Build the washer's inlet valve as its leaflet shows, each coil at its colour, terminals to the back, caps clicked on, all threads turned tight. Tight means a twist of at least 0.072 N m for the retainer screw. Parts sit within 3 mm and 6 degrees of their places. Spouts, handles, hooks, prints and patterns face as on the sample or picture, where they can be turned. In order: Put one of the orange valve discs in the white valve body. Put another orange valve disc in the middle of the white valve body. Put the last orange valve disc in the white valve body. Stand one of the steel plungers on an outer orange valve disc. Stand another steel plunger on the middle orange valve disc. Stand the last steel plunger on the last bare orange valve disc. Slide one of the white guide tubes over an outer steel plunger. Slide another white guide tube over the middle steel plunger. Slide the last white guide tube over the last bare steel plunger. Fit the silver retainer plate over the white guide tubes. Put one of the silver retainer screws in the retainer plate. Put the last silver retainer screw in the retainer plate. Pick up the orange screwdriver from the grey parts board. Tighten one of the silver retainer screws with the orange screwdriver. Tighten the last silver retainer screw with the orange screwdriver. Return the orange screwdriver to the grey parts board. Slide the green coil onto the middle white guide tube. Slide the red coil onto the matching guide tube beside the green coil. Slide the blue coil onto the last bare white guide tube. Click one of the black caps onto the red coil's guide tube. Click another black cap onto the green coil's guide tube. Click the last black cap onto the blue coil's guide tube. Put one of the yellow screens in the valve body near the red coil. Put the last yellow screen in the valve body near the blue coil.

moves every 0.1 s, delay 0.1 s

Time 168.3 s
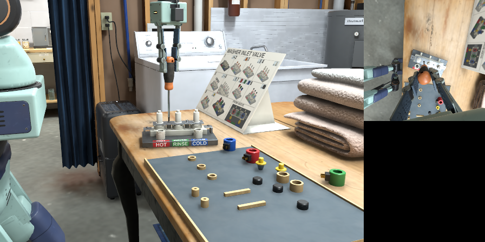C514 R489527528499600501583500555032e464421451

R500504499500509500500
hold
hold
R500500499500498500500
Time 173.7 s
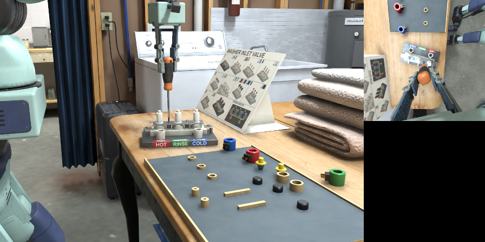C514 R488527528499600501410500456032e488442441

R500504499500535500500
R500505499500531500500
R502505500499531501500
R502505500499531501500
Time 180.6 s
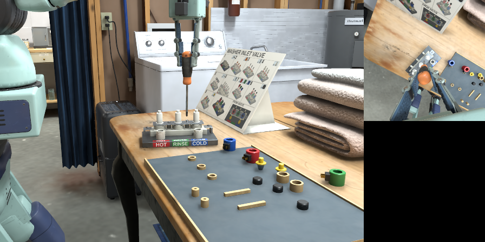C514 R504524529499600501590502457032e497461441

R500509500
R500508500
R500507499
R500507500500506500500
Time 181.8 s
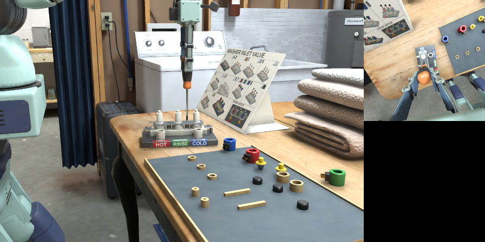C514 R503526529498600502504502400032e494454441

R500505501499546500500
R500505499500547500500
R500505499500547500500
R500505501499548500500
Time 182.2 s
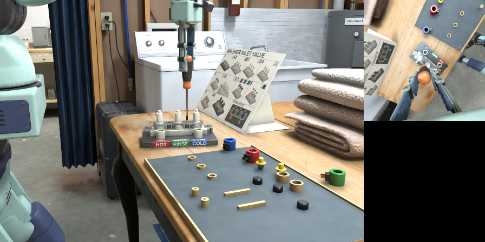C514 R503527529499600502440501420032e492449441

R500505501499548500500
R502505500499548501500
R502505499500548501500
R500505500499548500500
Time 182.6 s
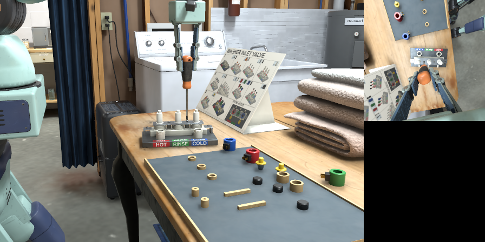C514 R503527530498600502401499487032e488444443

R500505500499548500500
R500505500499548500500
R502505500499547501500
R501504500499548501500
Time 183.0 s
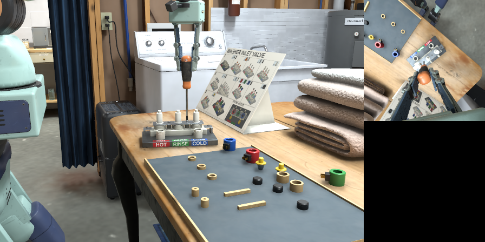C514 R503527530499600502412498547032e484439445

R501505500499547501500
R500505500499548500500
R500505500499548500500
R501505498500547501500
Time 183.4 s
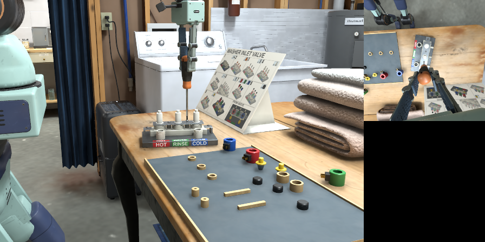C514 R503527530499600501464498593032e480434447

R501505498500546501500
R501505499499546501500
R501505499499547501500
R499504500499548500500
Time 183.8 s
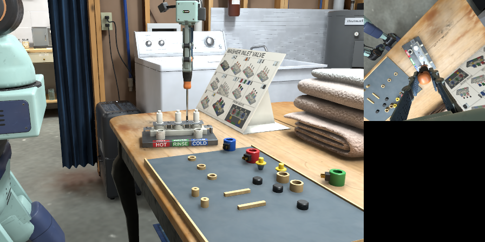C514 R504527530499600502531499595032e476430449

R499505500499548500500
R501505500499547501500
R501505498500545501500
R499505499500537500500
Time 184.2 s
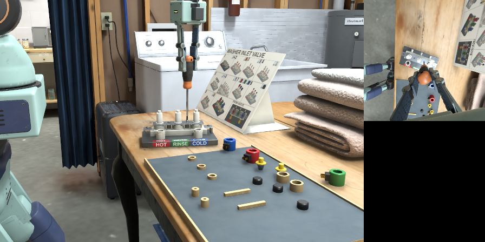C514 R504527529498600502585500553032e471427452

R500504500499528500500
R500504501499515500500
R500504499500505500500
hold
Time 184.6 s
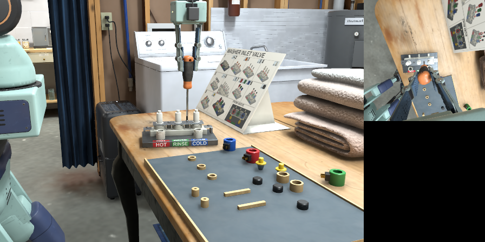C514 R504527529499600501595501530032e469426454

hold
R500500501499499500500
R500496501499496500500e505503496
R501495499500487500500e512507491
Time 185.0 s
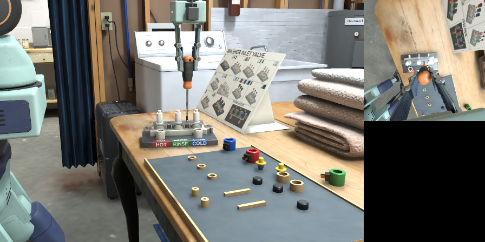C514 R503527529499600501594501533032e470426453

R501496500500477500500e516510488
R500498501500461500500e516511489
R501500502500448500500
R500500501500443500500
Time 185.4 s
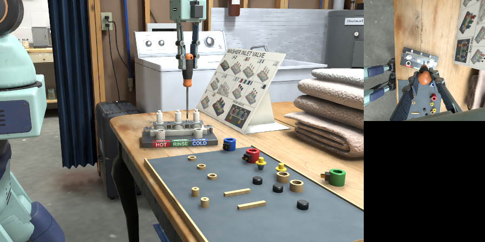C514 R504525530499600501563500578032e476431449

R499500499501442499500
R499500500501442499500
R499500501500442500500
R500501501500441500500
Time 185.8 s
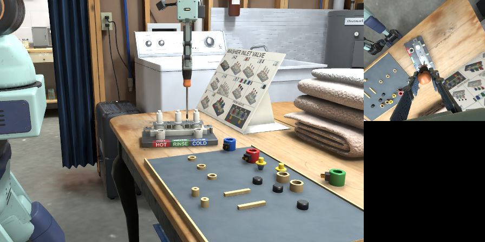C514 R504525530499600501482498598032e482436446

R499501500500441499500
R498500500500441499500e513516494
R499500501500442500500e510513496
R500500500500442500500
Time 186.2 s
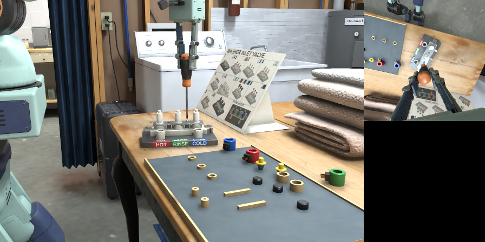C514 R503525530499600501412499548032e486442444

R499500500500442500500
R498500500500442499500
R499500498501441499500
R500500499500441500500
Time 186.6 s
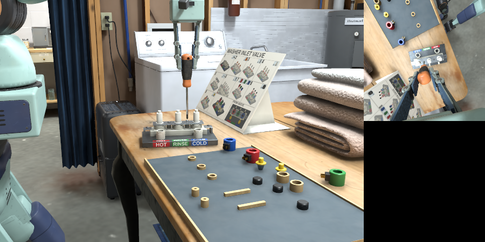C514 R503525530499600502407500463032e490447442

R500500499500441500500
R500501500500441500500
R501500499500441500500
R500500499500442499500e508517499
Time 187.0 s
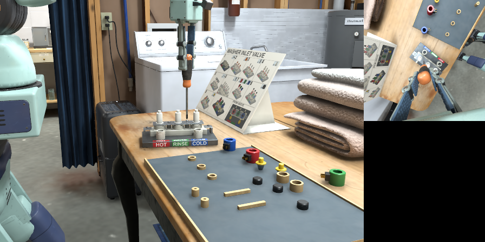C514 R503525529499600501470501405032e493453441

R500500500500444499500
R501500500500455500500
R500500500500469500500
R500500500500483500500
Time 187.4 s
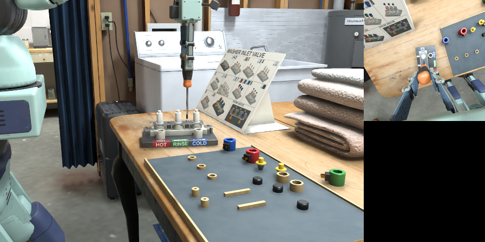C514 R503525529499600501539502408032e496458440

R500499500500493500500
R500500500500497500500
hold
R500500500
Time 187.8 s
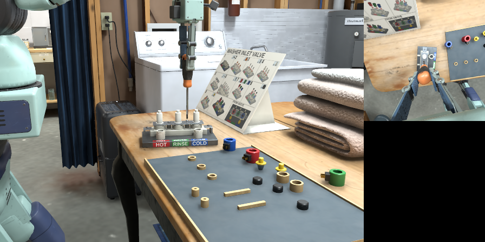C514 R503525529499600501543502410032e496458440

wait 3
R500501500
R500503501
R500504501
R500505500
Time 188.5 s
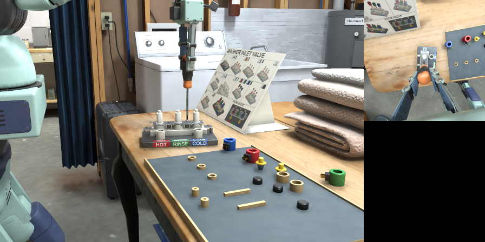C514 R503527529499600501543502410032e496458441

R500506500500506500500
R499507500500516500500
R499506500500528500500
R499505500500539500500
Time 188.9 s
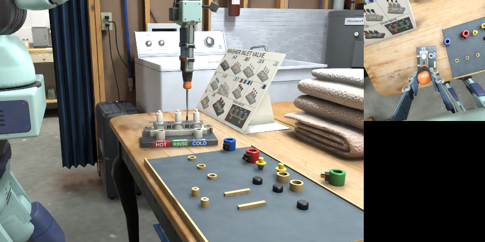C514 R503527529499600501520502402032e495457441

R500505500500545501500
R500505501500547501500
R501505500500547501500
R501505500500548501500
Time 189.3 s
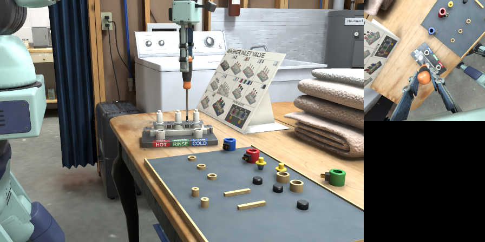C514 R503527529499600502447501415032e493452441

R501505500500548501500
R499505501499548500500
R499505501499547500500
R501505501499547501500
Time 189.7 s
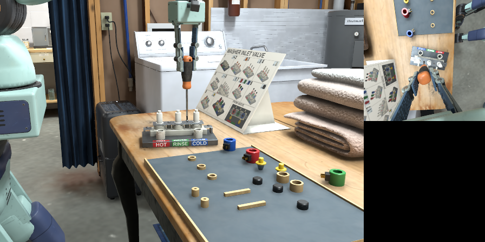C514 R503527530499600502404500471032e490446442

R501505499500547501500
R501505499500547501500
R501505500499547501500
R501505500499547501500
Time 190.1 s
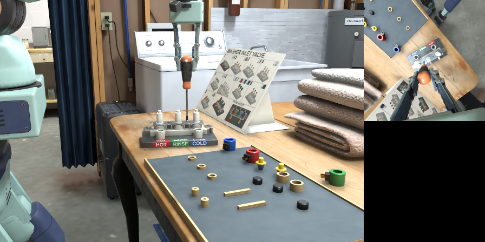C514 R503527530499600502408498540032e486441444

R501505500499548501500
R499505500499547500500
R501505500499548501500
R500505499500548501500
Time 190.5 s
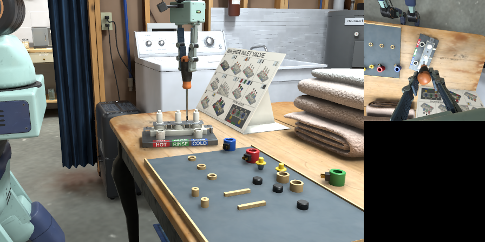C514 R503527530499600501448498585032e482436446

R501505499500548501500
R501505500499547501500
R500505500499548501500
R499505499500548500500
